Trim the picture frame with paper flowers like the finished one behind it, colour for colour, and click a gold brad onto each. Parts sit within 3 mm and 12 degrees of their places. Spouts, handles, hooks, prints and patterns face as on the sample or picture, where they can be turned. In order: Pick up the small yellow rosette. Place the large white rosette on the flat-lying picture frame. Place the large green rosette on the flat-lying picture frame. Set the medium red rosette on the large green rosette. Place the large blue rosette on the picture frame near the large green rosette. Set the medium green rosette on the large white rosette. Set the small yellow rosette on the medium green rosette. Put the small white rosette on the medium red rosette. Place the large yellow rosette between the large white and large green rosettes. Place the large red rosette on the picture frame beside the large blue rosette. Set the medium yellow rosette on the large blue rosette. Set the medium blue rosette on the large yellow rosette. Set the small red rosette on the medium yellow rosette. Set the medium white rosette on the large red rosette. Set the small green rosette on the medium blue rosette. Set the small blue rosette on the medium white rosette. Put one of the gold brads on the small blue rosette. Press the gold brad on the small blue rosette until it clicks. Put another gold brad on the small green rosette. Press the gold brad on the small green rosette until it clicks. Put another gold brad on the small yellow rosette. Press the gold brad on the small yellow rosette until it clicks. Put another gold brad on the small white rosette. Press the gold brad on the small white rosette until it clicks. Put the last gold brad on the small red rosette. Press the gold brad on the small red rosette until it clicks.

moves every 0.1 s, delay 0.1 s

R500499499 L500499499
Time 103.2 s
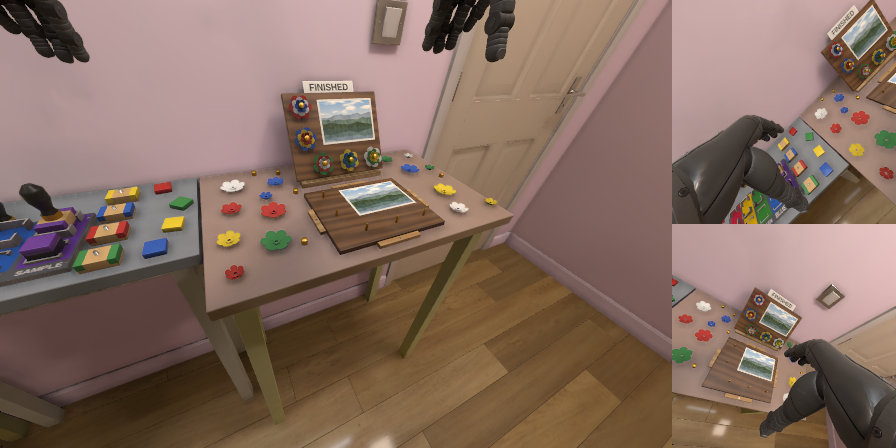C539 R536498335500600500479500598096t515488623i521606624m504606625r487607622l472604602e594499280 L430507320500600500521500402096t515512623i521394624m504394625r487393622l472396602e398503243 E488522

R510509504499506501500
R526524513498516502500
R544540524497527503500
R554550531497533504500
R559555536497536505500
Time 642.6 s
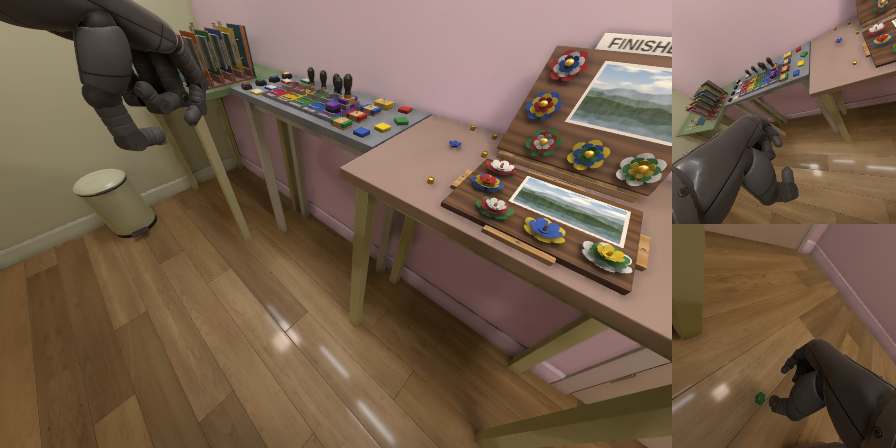C545 R588752223493600501591507458023t515520625i515573626m507543574r490540566l479539560e589631230 L455534312501600498476498403020t516478607i517429608m506456574r490459566l479461560e389536278 E503526

R500521500e511526502 L499520498e506531518
R500520501e512525502 L500518497e503524513
R500520502e512525501 L500518497e500520509
R501518503e514524500 L500516496e499516506
R500513506501500500500e519521500 L499509495501500500500e501512505
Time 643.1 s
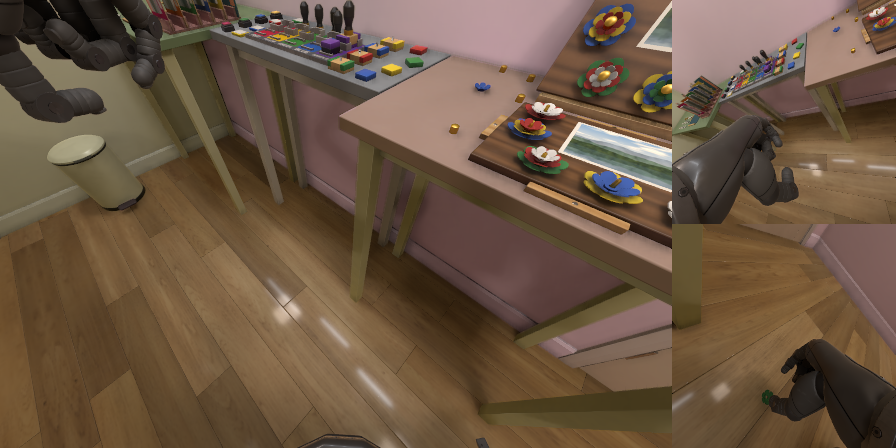C551 R590741208493600502590507457023t515520625i515573626m507543574r490540566l479539560e597621216 L458523300500600498474498403020t516478607i517429608m506456574r490459566l479461560e392526273 E503526

R500505506502500500500e515512498 L499500494
R500500504e508504498 L500496495501500500500
Re500499498
R500500498
hold
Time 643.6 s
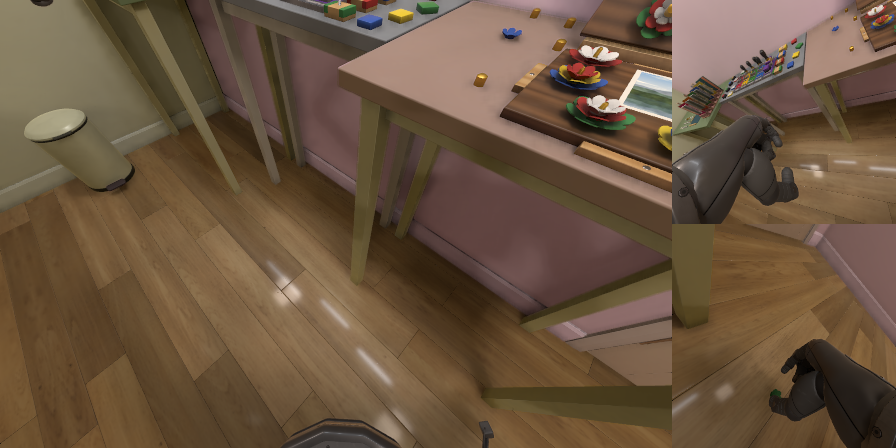C555 R590728201493600503591508459023t515520625i515573626m507543574r490540566l479539560e601609206 L457508286500600500476500403020t516478607i517429608m506456574r490459566l479461560e392512260 E503526

hold
hold
hold
hold
hold
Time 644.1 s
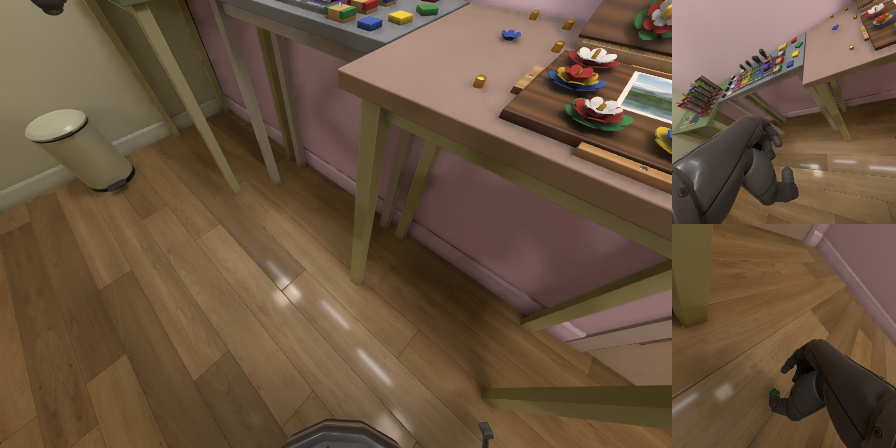C555 R590728201493600503591508459023t515520625i515573626m507543574r490540566l479539560e601609206 L457509286500600500476500403020t516478607i517429608m506456574r490459566l479461560e392512261 E503526

hold
hold
hold
hold
hold
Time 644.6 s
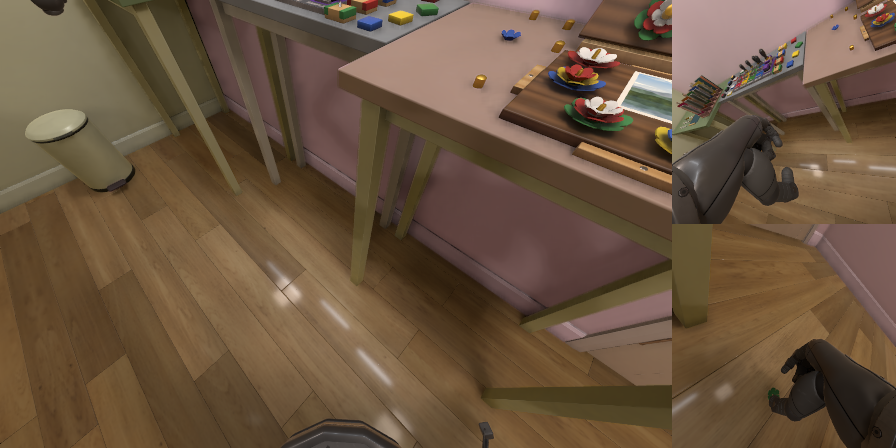C555 R590728201493600503591508459023t515520625i515573626m507543574r490540566l479539560e601609206 L457509287500600500476500403020t516478607i517429608m506456574r490459566l479461560e392512261 E503526

hold
hold
hold
hold
hold
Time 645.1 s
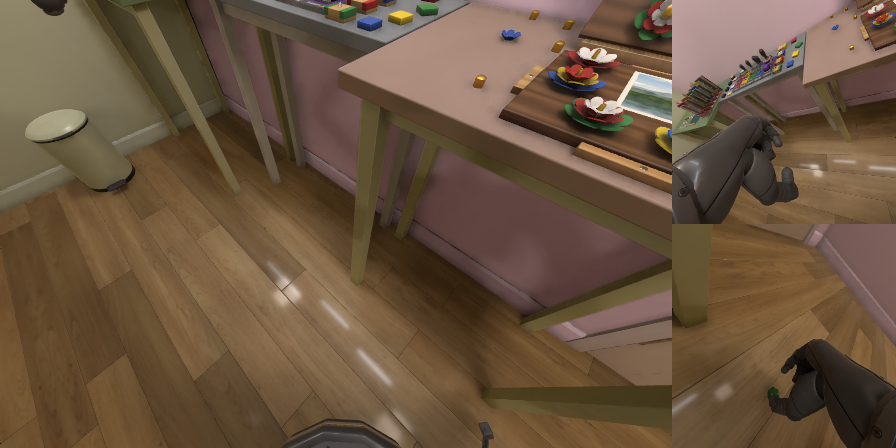C555 R590728201493600503591508459023t515520625i515573626m507543574r490540566l479539560e601609206 L457509287500600499476500403020t516478607i517429608m506456574r490459566l479461560e392512261 E503526

hold
hold
hold
R499502499
R499507498500500499500
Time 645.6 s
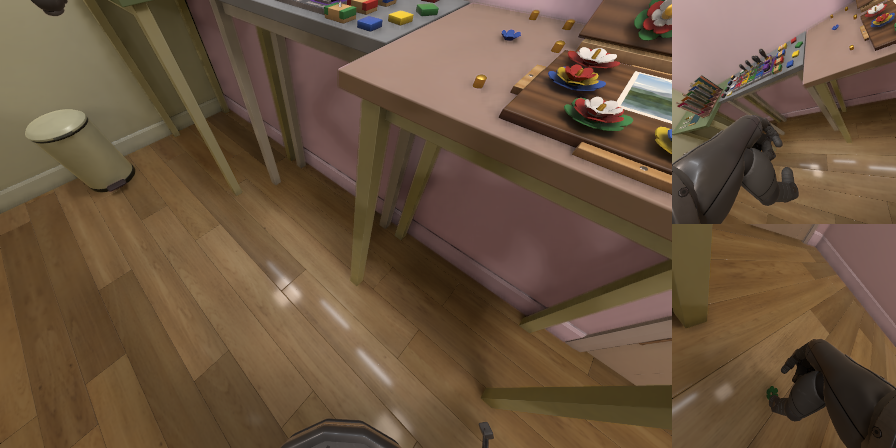C555 R590728201493600503591508459023t515520625i515573626m507543574r490540566l479539560e600609206 L457509287500600499476500403020t516478607i517429608m506456574r490459566l479461560e392512261 E503526

R499514496
R500519495499500498500e476514502
R499523495499500497500e468516505
R499522497499500497500e465516506
R500516497e472512503
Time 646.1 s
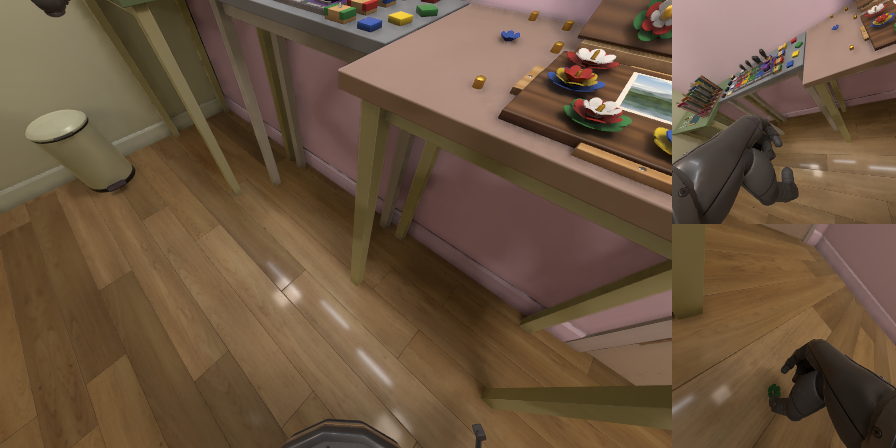C555 R590738199496600502591505459023t515520625i515573626m507543574r490540566l479539560e588616207 L457509287500600500476500403020t516478607i517429608m506456574r490459566l479461560e392512261 E503526

R500510498499500499500e481508502
hold
hold
hold
R500499500
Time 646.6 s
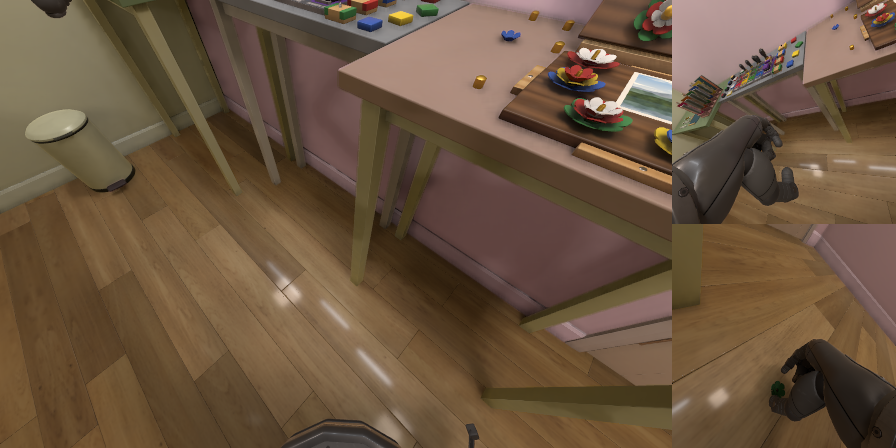C555 R590742198497600501591503459023t515520625i515573626m507543574r490540566l479539560e583618208 L457509287500600499476500403020t516478607i517429608m506456574r490459566l479461560e392512261 E503526

hold
hold
hold
hold
hold
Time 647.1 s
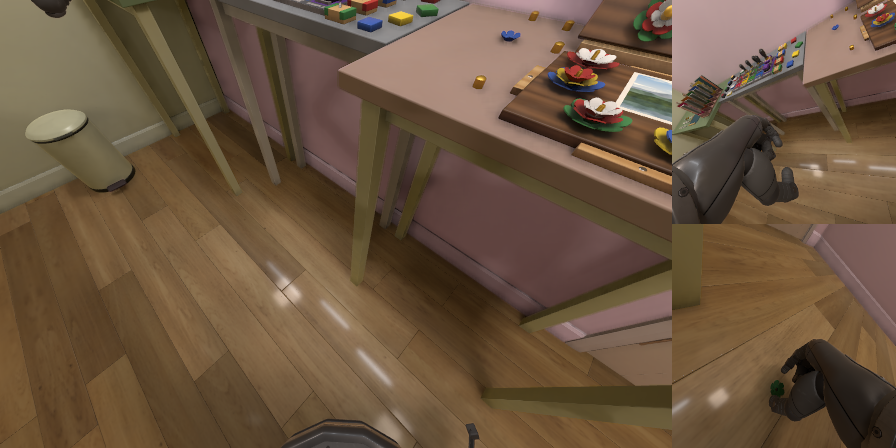C555 R590742198497600501591503459023t515520625i515573626m507543574r490540566l479539560e583618208 L457509287500600499476500403020t516478607i517429608m506456574r490459566l479461560e392512261 E503526

hold
hold
hold
hold
hold
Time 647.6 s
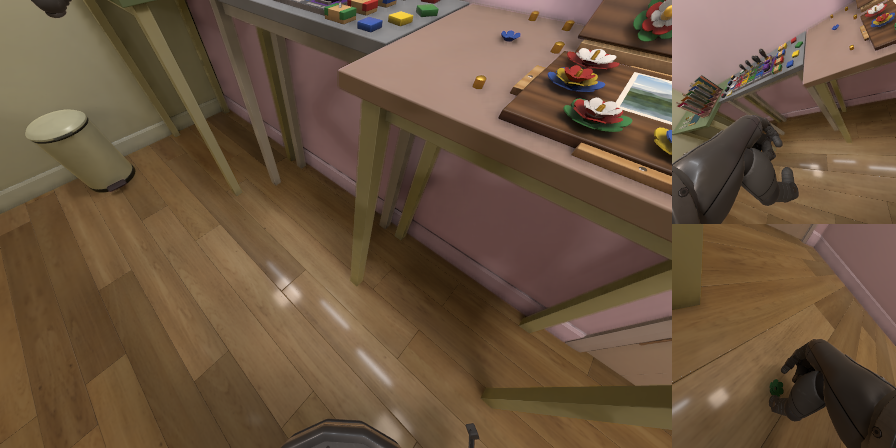C555 R590742198497600501591503459023t515520625i515573626m507543574r490540566l479539560e583618208 L457509287500600499476500403020t516478607i517429608m506456574r490459566l479461560e392512261 E503526

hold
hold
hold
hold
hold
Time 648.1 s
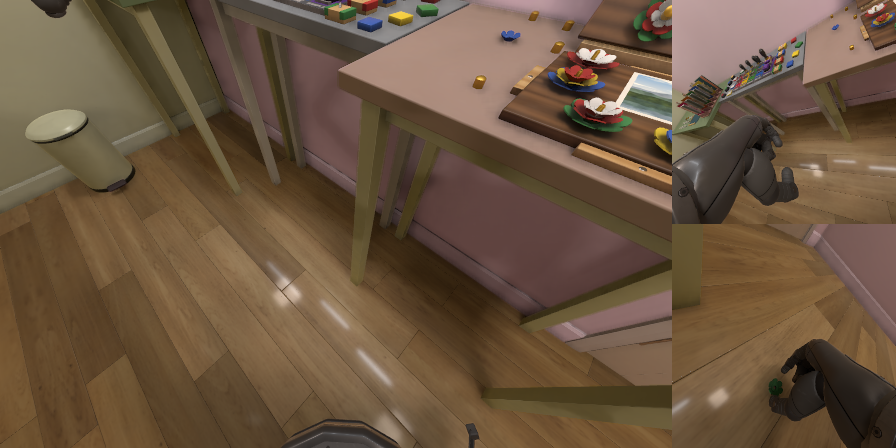C555 R590742198497600501591503459023t515520625i515573626m507543574r490540566l479539560e583618208 L457509287500600499476500403020t516478607i517429608m506456574r490459566l479461560e392512261 E503526

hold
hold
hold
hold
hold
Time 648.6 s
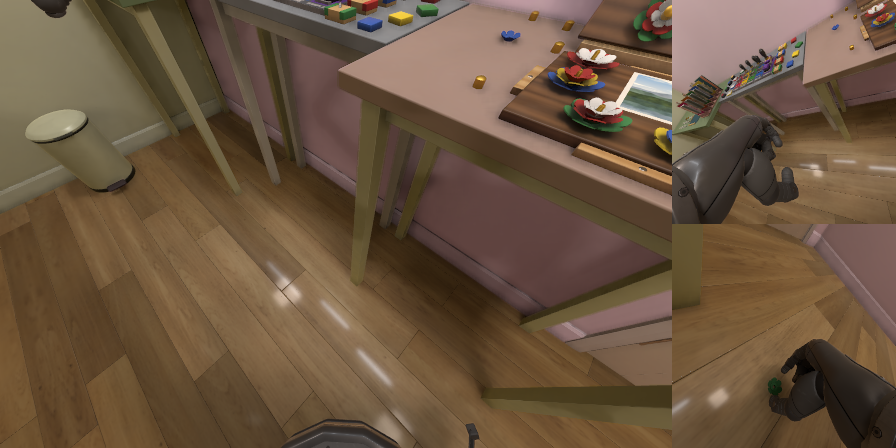C555 R590742198497600501591503459023t515520625i515573626m507543574r490540566l479539560e583618208 L457509287500600499476500403020t516478607i517429608m506456574r490459566l479461560e392512261 E503526

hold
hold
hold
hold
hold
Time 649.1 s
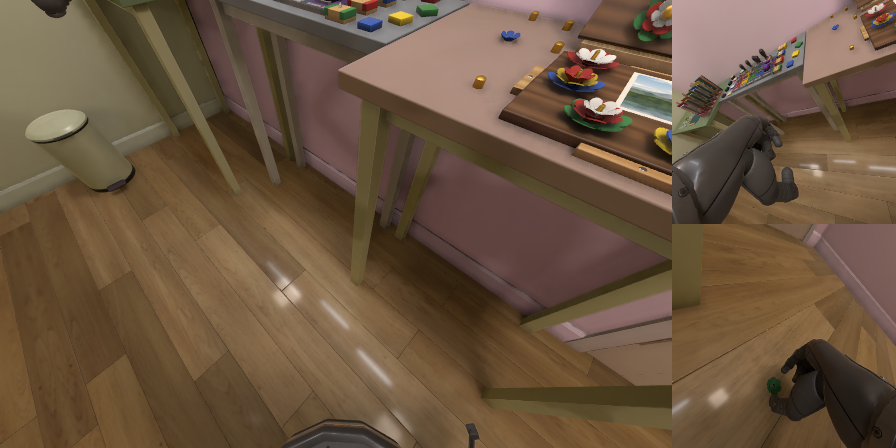C555 R590742198497600501591503459023t515520625i515573626m507543574r490540566l479539560e583618208 L457509287500600499476500403020t516478607i517429608m506456574r490459566l479461560e392512261 E503526

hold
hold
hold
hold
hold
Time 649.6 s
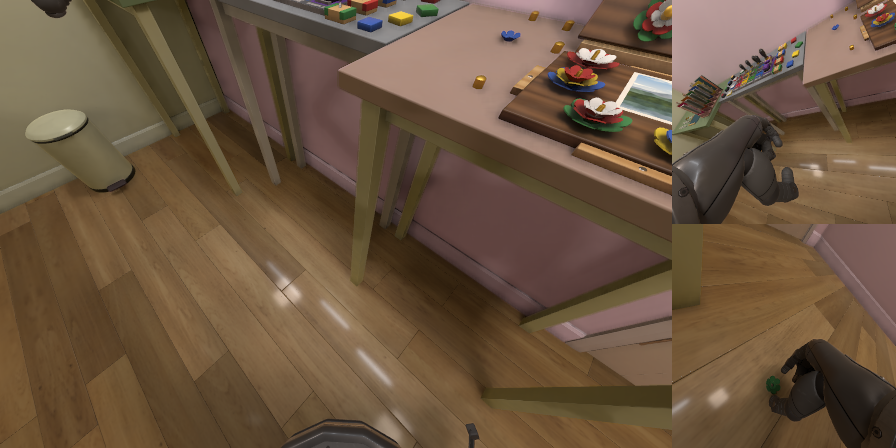C555 R590742198497600501591503459023t515520625i515573626m507543574r490540566l479539560e583618208 L457509287500600499476500403020t516478607i517429608m506456574r490459566l479461560e392512261 E503526

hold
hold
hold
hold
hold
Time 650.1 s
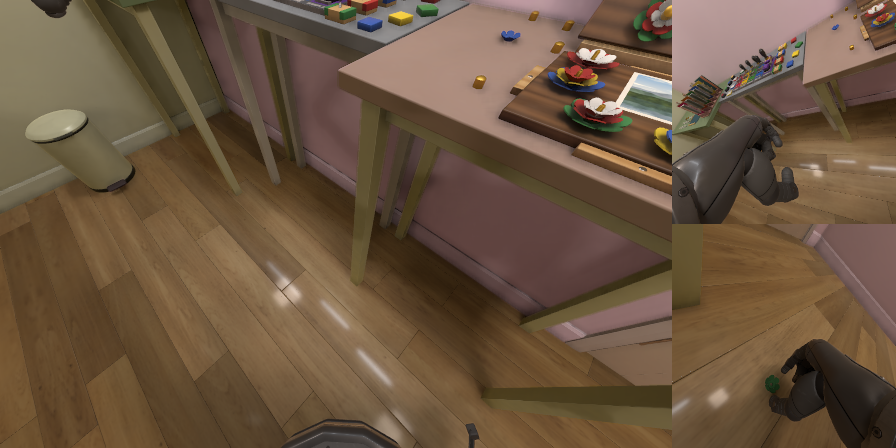C555 R590742198497600501591503459023t515520625i515573626m507543574r490540566l479539560e583618208 L457509287500600499476500403020t516478607i517429608m506456574r490459566l479461560e392512261 E503526

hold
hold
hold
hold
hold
